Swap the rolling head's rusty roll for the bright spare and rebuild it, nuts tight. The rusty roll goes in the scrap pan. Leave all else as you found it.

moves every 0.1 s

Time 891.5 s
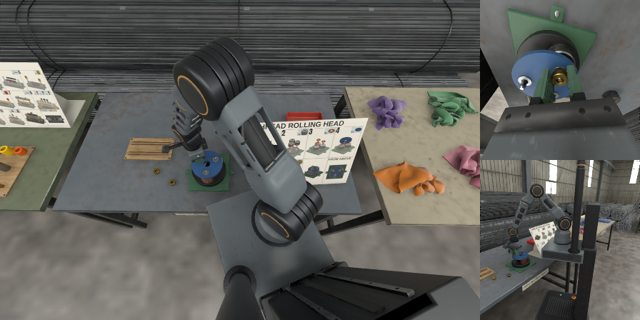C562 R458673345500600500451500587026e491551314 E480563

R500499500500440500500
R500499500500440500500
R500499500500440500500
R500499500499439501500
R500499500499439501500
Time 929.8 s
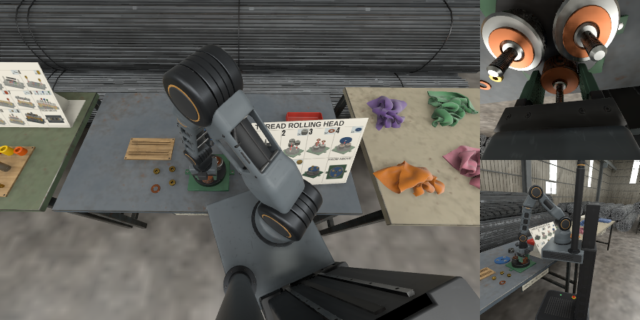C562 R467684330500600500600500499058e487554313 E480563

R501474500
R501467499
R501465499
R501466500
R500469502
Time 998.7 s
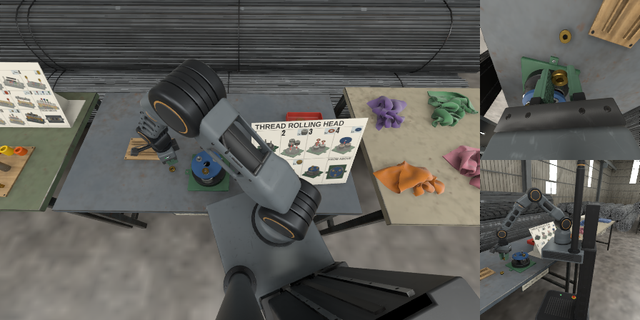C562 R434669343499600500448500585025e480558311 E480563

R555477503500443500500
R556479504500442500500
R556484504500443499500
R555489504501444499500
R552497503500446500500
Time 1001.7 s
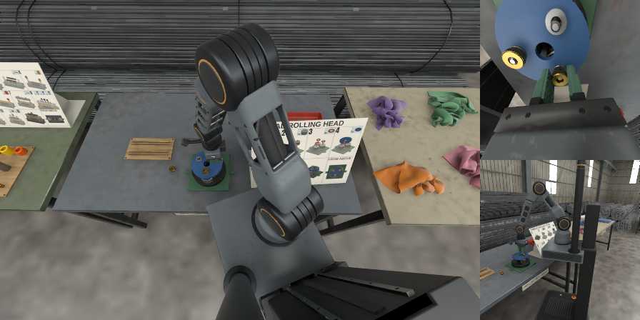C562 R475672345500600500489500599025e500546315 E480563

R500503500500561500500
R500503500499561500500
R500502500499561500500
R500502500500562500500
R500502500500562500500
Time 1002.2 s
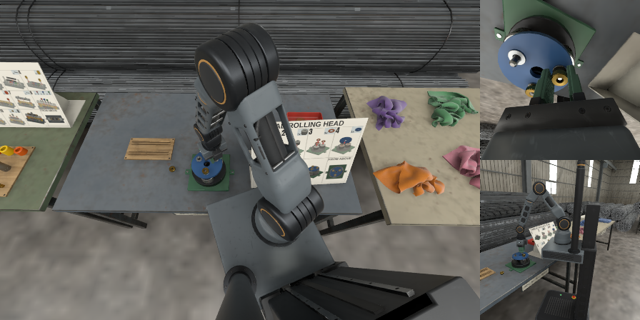C562 R475672345500600500585500553025e500546315 E480563

R500502500499561500500
R500503500499561500500
R499503500500562500500
R499503500500561500500
R499503500500561500500
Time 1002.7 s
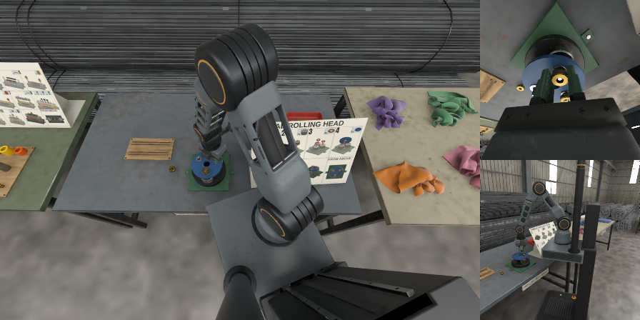C562 R475672345500600500579500438025e499547315 E480563

R499503500500561500500
R499503500500562500500
R499503501500561500500
R499503501500561500500
R500503501500561500500
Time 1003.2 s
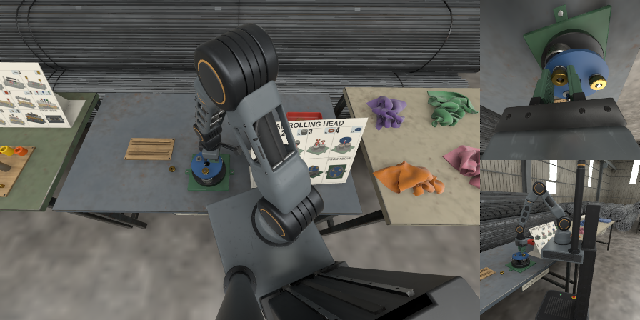C562 R475672345500600500479500402025e499547315 E480563

R500503501500558500510
R500503501500537500509
R499503501500514500500
hold
R500500500
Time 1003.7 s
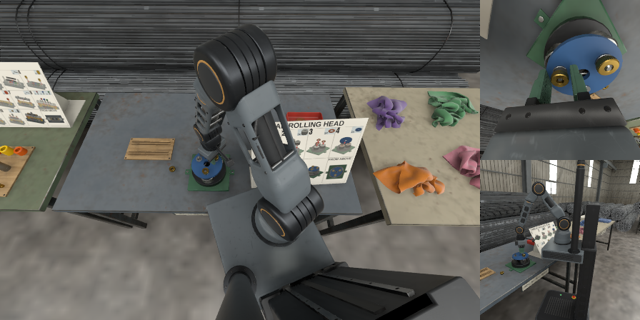C562 R475673345500600500440500420034e499547316 E480563

hold
hold
hold
R500500500500475500500
R500500500500451500500
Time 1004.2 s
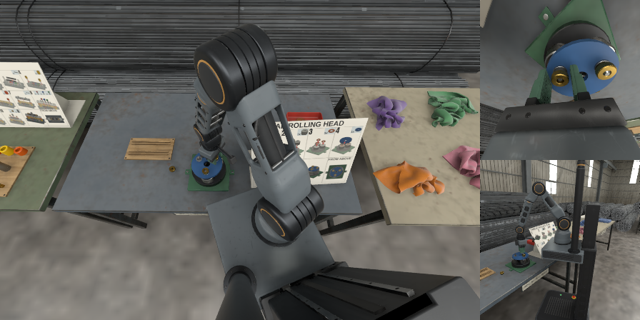C562 R475673345500600500461500408034e499547315 E480563

R500500500500441500500
R500500500500439500500
R500500500500439500500
R501500500499440500500
R501500499499439500500
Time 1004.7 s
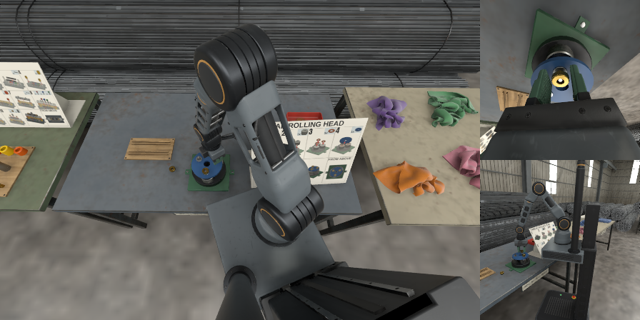C562 R475673345500600500565500424034e499547315 E480563

R500500500500440500500
R500499500500439501500
R500499500500440501500
R501500500500440500500
R500500499500439500500
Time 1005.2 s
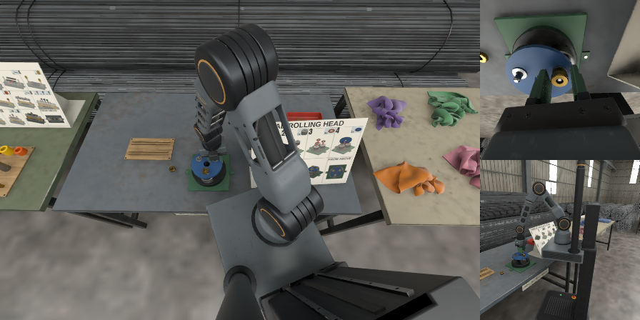C562 R476673345500600500597500525034e499547315 E480563

R500500499500439500500
R501500500500440500500
R501500500500439500500
R500500500500440500500
R500499500500439500500
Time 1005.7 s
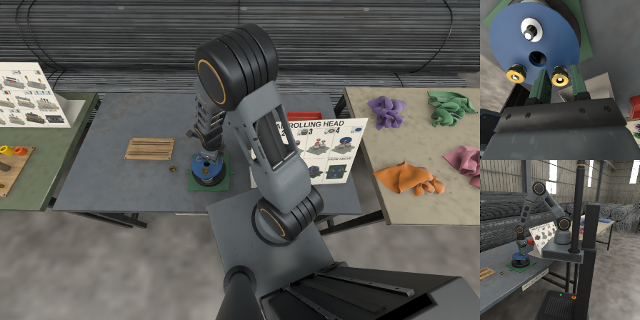C562 R476673345500600500531500595034e499547315 E480563

R500499500500439500500
R500500500500440500500
R500500500500440500500
R500500500500440500500
R501500500500443500466
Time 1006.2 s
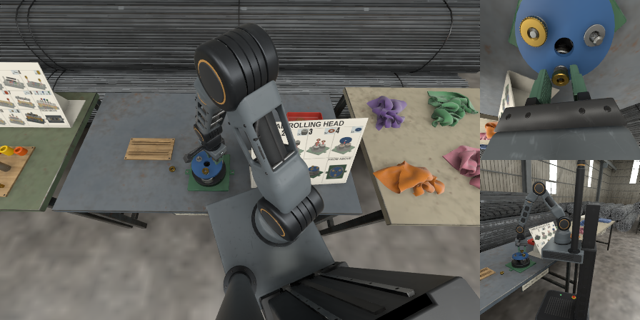C562 R476673345500600500421500561034e499547315 E480563

R501500499500464500500
R500500500500487500500
R500500500
hold
hold
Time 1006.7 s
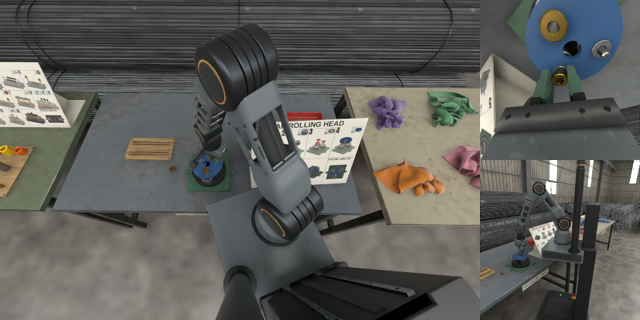C562 R476672345500600500409500542026e500547315 E480563

R502500499499505500500
R502500499499525500500
R502500499500548500500
R502500499500559500500
R502500499500562500500
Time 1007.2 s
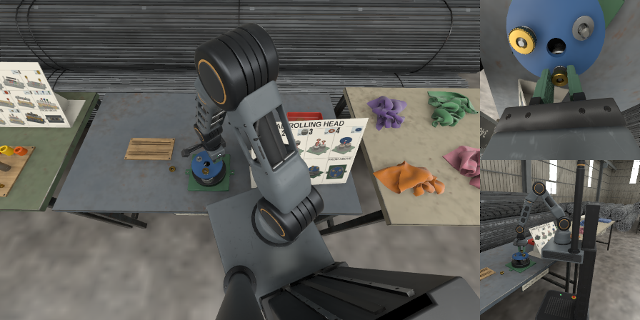C562 R476672345500600500456500590026e500547315 E480563

R502500499500562500500
R502500499500562500500
R502500499500562499500
R502500499499563499500
R502500499500562500500
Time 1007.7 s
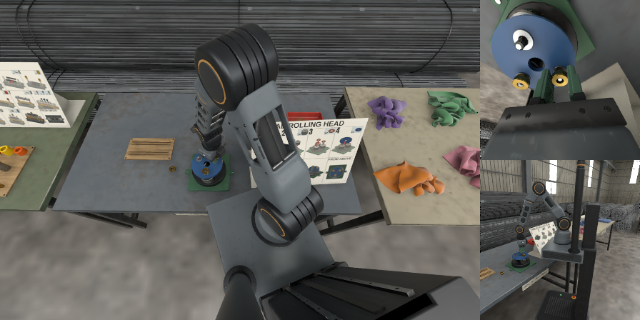C562 R476673345500600500562500579026e500547315 E480563

R502500499500562500500
R502500499499562500500
R502500499499562499500
R502500498499562500500
R502500498500561500500
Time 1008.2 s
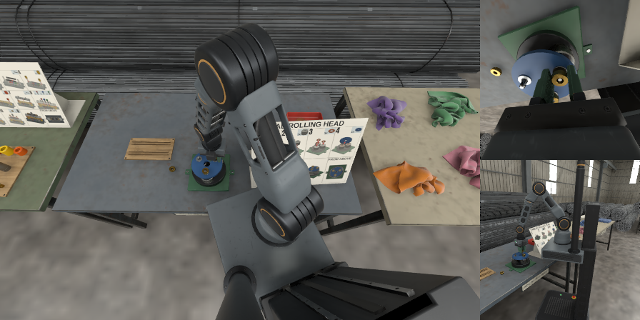C562 R476673345500600500598500479026e500547315 E480563

R502500499500561499500
R501500499499562500500
R501500499499563500500
R501500499500562499500
R501500499500562499500
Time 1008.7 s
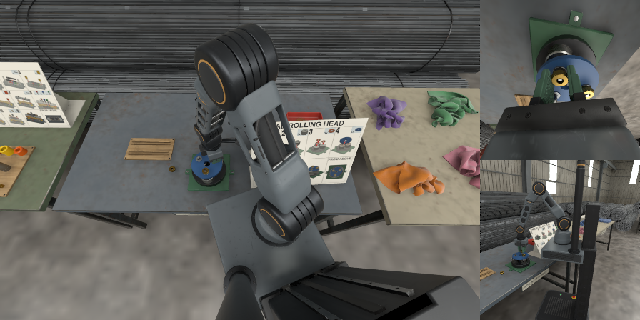C562 R476673345500600500523500403026e499547315 E480563

R501500499499560500500
R501500499500561500500
R501500499500557500510
R501500499499536500508
R501500499499514500500
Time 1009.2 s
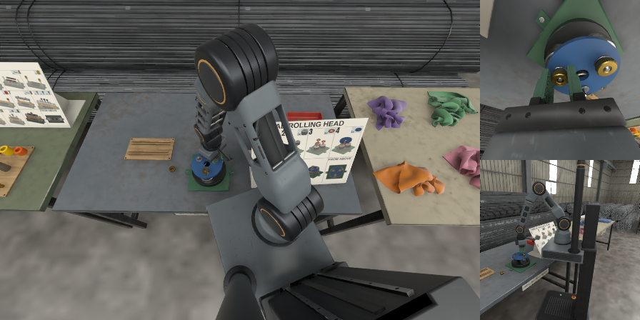C562 R476673345500600500440500420026e500547315 E480563

hold
hold
hold
hold
hold
R500500500500475500500
